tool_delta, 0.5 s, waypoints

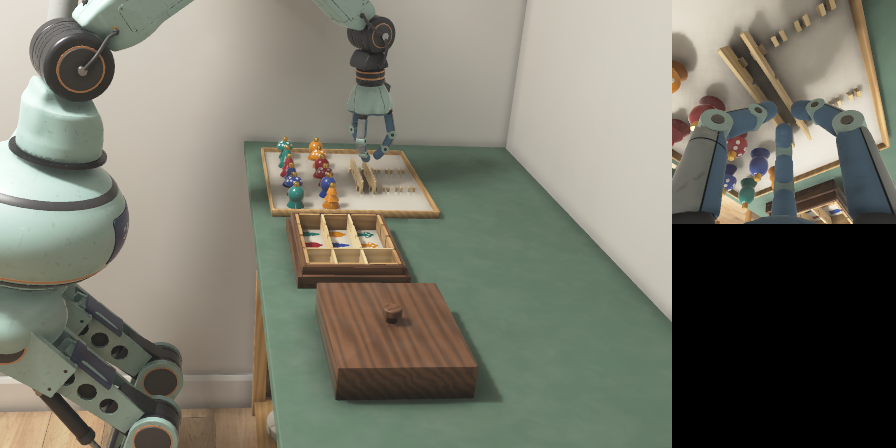R 109 588 1819, 6 100 1, 61 -3 -79, 17, tips 0 -17 146, 14 8 146, -14 8 147. Base. Camera 660, 3 38 92, 100 -7 0

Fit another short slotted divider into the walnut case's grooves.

R498500532500500500501i500500500m500500500 B500500500
